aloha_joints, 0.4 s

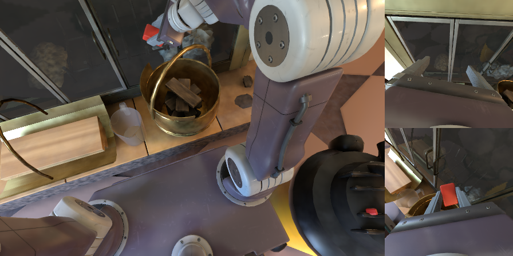R joints 1 6 118 58 26 71, 524 -97 410, 61 36 -70, 75 -56 36, 41. L joints 41 -15 126 73 38 79, 460 319 533, 88 0 -47, -9 -98 -17, 110. Torso joints 73. Camera 16 -24 855, 38 -15 -91, -35 -94 0
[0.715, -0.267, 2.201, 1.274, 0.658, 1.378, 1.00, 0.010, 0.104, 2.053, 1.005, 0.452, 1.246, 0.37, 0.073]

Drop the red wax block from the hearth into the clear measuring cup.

[0.716, -0.266, 2.201, 1.276, 0.660, 1.376, 1.00, -0.267, 0.244, 1.920, 0.546, 0.482, 1.834, 0.28, 0.073]
